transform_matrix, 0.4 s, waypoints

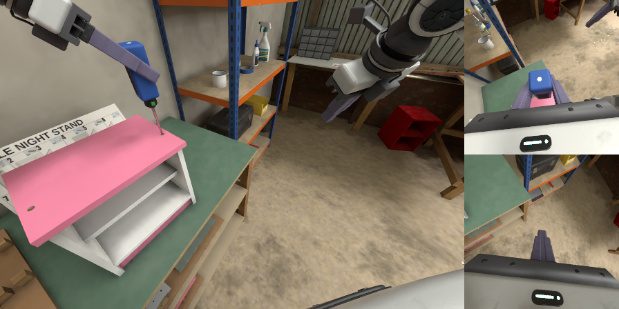R 460 -363 356, 46 -14 -88, 2 -99 17, 0. L 576 56 462, 29 -63 -72, -91 -42 0, 42. Base. Head -15 43. Camera 149 -21 585, 70 -19 -69, -26 -97 0
right matrix: 0.887 0.024 0.462 0.460 0.098 -0.986 -0.137 -0.363 0.452 0.167 -0.876 0.356; gripper: 0.000
left matrix: 0.301 -0.908 0.293 0.576 -0.654 -0.420 -0.630 0.056 0.695 -0.002 -0.719 0.462; gripper: 0.042
base: 0.000 0.000 0.000
head: -0.260 0.758

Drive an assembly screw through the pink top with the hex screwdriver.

right matrix: 0.887 0.024 0.461 0.461 0.098 -0.986 -0.137 -0.363 0.451 0.167 -0.877 0.356
left matrix: 0.281 -0.924 0.259 0.575 -0.675 -0.382 -0.631 0.055 0.682 0.002 -0.731 0.454; gripper: 0.032
